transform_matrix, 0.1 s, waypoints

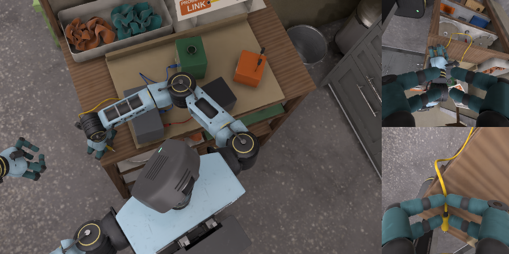R 401 87 896, 0 0 -100, 49 -87 0, 0, tips 19 -7 109, 19 8 109, -19 12 108, -19 -11 108. L 403 270 1107, 9 -64 -77, 99 13 0, 12, tips 19 14 109, 19 -14 109, -19 -14 109, -19 14 109. Base. Camera -59 115 2285, 24 -23 -94, -54 -84 7
right matrix: 0.870 0.494 0.001 0.401 0.494 -0.870 -0.001 0.087 0.000 0.001 -1.000 0.896; gripper: 0.000; thumb: 0.019 -0.007 0.109; index: 0.019 0.008 0.109; middle: -0.019 0.012 0.108; ring: -0.019 -0.011 0.108
left matrix: -0.102 0.991 0.087 0.403 0.758 0.134 -0.638 0.270 -0.644 0.001 -0.765 1.107; gripper: 0.012; thumb: 0.019 0.014 0.109; index: 0.019 -0.014 0.109; middle: -0.019 -0.014 0.109; ring: -0.019 0.014 0.109
base: 0.000 0.000 0.000

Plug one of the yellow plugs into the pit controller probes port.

right matrix: 0.866 0.501 0.002 0.401 0.501 -0.866 0.000 0.088 0.001 0.001 -1.000 0.911; thumb: 0.019 -0.003 0.106; index: 0.019 0.002 0.105; middle: -0.019 0.007 0.106; ring: -0.019 -0.007 0.106
left matrix: -0.093 0.992 0.086 0.404 0.757 0.127 -0.642 0.270 -0.647 0.005 -0.762 1.107; thumb: 0.019 0.015 0.109
base: 0.000 0.000 -0.001
